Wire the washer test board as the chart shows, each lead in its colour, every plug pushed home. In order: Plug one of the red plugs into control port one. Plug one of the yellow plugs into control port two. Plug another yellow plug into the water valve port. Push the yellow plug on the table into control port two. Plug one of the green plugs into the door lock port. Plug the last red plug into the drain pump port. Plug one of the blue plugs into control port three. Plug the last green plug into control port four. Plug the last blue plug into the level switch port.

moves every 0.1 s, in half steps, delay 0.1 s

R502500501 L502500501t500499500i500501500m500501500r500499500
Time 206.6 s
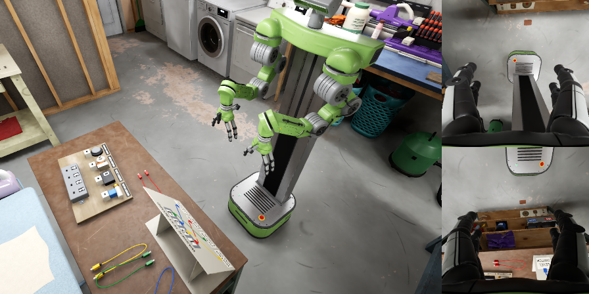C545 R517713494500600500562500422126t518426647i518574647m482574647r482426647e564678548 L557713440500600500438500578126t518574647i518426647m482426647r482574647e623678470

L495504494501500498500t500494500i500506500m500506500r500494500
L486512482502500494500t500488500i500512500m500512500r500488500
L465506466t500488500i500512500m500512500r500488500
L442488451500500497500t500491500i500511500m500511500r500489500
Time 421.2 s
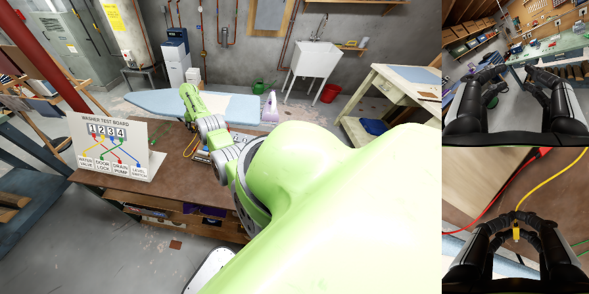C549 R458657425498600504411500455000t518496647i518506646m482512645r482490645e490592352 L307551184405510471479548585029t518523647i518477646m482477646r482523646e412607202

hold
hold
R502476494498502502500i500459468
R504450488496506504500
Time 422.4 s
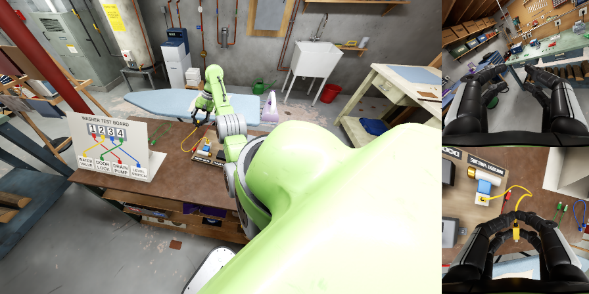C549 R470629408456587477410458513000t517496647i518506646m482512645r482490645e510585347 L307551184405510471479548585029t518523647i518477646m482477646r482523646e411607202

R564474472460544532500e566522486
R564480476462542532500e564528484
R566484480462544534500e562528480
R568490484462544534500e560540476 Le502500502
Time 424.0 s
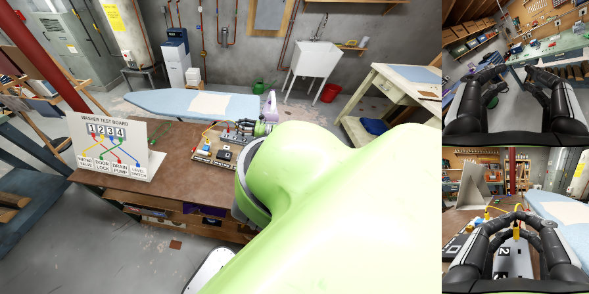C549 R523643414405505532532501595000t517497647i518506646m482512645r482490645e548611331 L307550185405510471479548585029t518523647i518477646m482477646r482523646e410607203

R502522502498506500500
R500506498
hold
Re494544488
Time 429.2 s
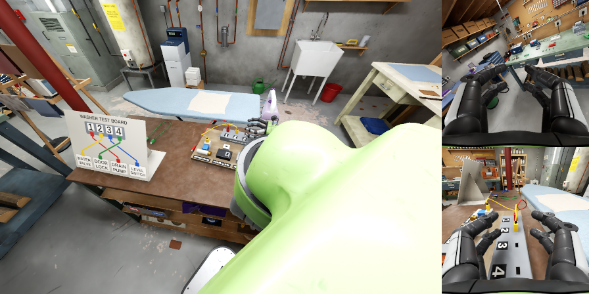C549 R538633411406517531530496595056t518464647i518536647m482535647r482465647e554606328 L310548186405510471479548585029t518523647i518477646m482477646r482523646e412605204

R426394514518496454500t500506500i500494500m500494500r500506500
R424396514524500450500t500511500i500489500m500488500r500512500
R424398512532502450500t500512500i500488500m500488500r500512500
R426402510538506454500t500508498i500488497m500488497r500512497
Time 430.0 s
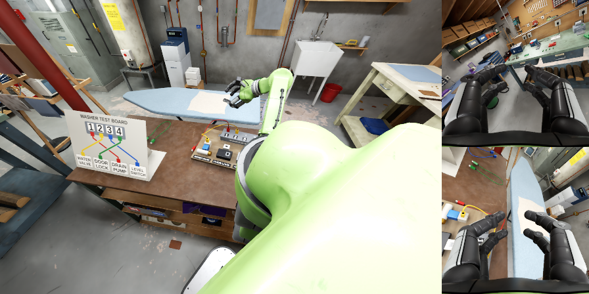C549 R505589418439550562516432571022t518480645i518519645m482518645r482482645e532602318 L310548186405510471479548585029t518523647i518477646m482477646r482523646e413606204

R432412510558518482500i500504502m500505502r500495502
R432408514558518488500t500492503
R436414516552516494500
R442422514542512498500
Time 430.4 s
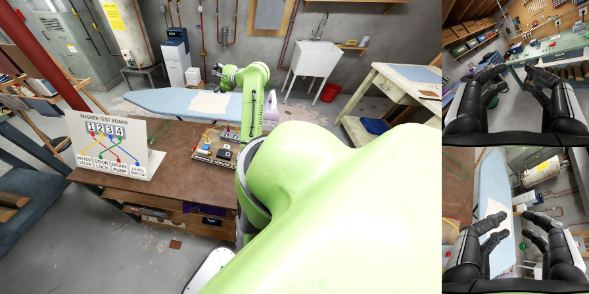C549 R491569422453525585514408536029t518477646i518522647m482522647r482478647e523608315 L310548186405510471479548585029t518523647i518477646m482477646r482523646e413605204

R454438512530510500500i500501500m500501500r500499500
R468454510520506500500
R480472506512502500500
R494488502
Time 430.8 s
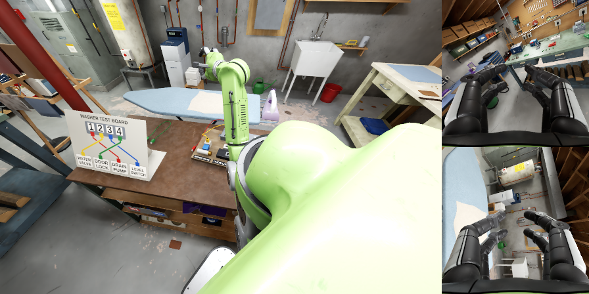C549 R483558424457512590515403520030t518477647i518523647m482523647r482477647e518608317 L310548186405510471479548585029t518523647i518477646m482477646r482523646e413606204

hold
hold
hold
hold
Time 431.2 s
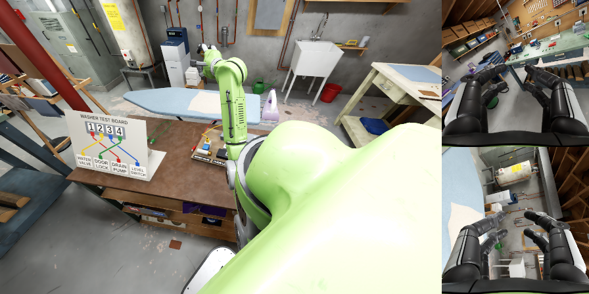C549 R483558425457511590515403519030t518477647i518523647m482523647r482477647e518608317 L310548186405510471479548585029t518523647i518477646m482477646r482523646e413606204

R504502500
hold
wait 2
R502496498 L502494498
R502486498e498486500 L502484498e500486500
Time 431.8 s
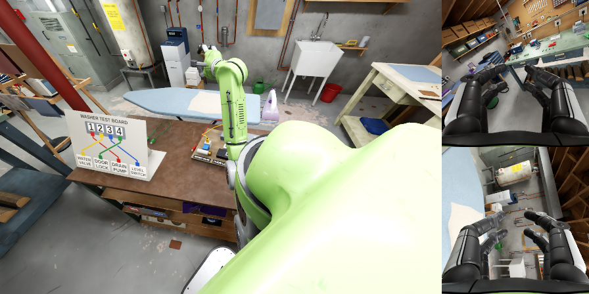C549 R483558425457511590515403519030t518477647i518523647m482523647r482477647e518608317 L310548186405510471479548585029t518523647i518477646m482477646r482523646e413605204

R502470498e498470500 L502472498e500472500
R502456498e498460502 L504458498e498460500
R504448498e498454506 L504448498e496452500
R502448498e498452504 L502448498e496450502
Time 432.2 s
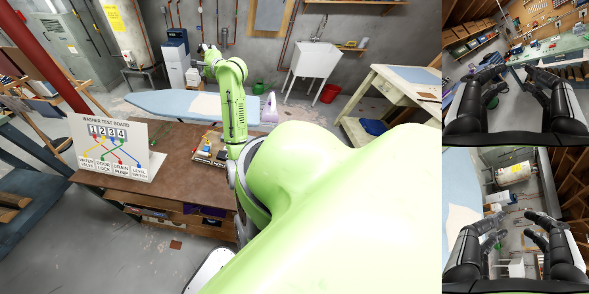C549 R483551418458511590515403519030t518477647i518523647m482523647r482477647e518601311 L309542180405510471479548585029t518523647i518477646m482477646r482523646e411598197

R502454500e498454500 L502452498e498454502
R502456500e498456500 L502454500e500456502
R502454498e498456500 L502454500e500456502
R502456498e498456500 L502456498e500458500
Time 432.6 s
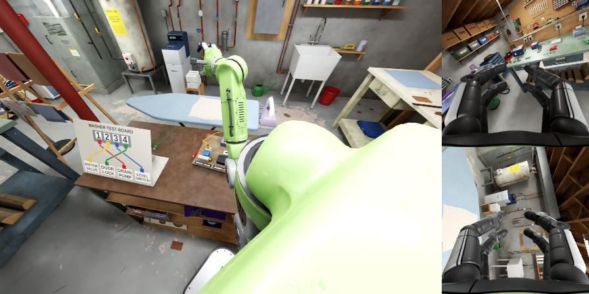C548 R484549420459511591516403519030t518477647i518523647m482523647r482477647e517599313 L306539185404510473481548586029t518523647i518477646m482477646r482523646e409596201

R502458498e498458500 L504456498e500458500
R504458498e498460500 L504458498e500458500
R504460498e500462498 L502462498e500462500
R502470498e500468496 L502470498e504470500
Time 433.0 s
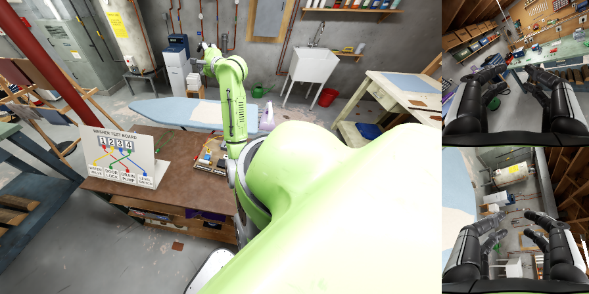C548 R483547420456511589515403519030t518477647i518523647m482523647r482477647e520596314 L315537178406510469477548585029t518523647i518477646m482477646r482523646e417594198

Re500482496 Le504482500
hold
hold
hold
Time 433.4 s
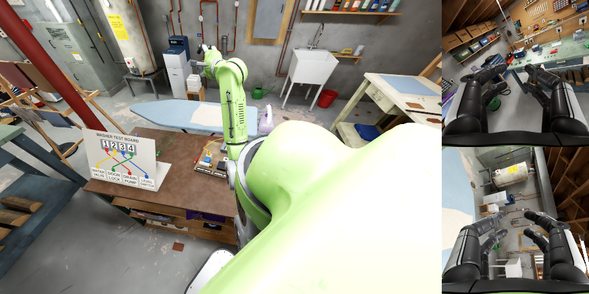C548 R481555420457511590515403519030t518477647i518523647m482523647r482477647e516605313 L308545182405510471479548585029t518523647i518477646m482477646r482523646e411602200

hold
hold
R504496498 B500502498
B500506495
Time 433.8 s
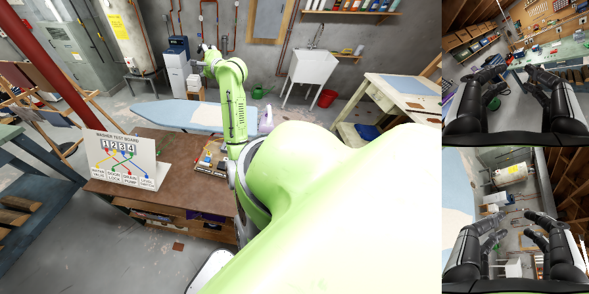C548 R482555420458511590515403519030t518477647i518523647m482523647r482477647e517605312 L308545182405510471479548585029t518523647i518477646m482477646r482523646e411602199

B501510491
L498500494 B502515487
B502520483
B502524478
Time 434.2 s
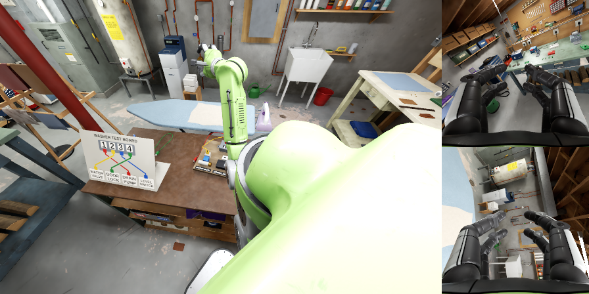C548 R480558417458511590516403519030t518477647i518523647m482523647r482477647e514607309 L304547181405510472480548585029t518523647i518477646m482477646r482523646e407605197

B502528474
B503533471
B504537468
B504540464
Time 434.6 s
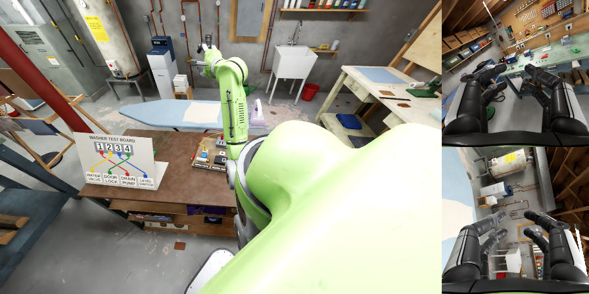C548 R483554420460511591516403518030t518477647i518523647m482523647r482477647e515604311 L304543185404510473481548586029t518523647i518477646m482477646r482523646e407601200

B504544460
B505548458
B506551455
B506554451
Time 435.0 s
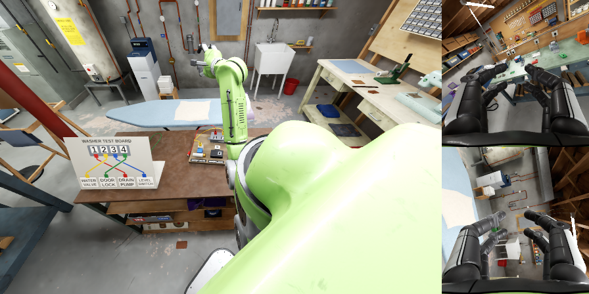C548 R490554414461511592516403518030t518477647i518523647m482523647r482477647e520604305 L307544183404510475483548586029t518523647i518477646m482477646r482523646e410601196

B507556449
B507559448
B507561446
B507562444
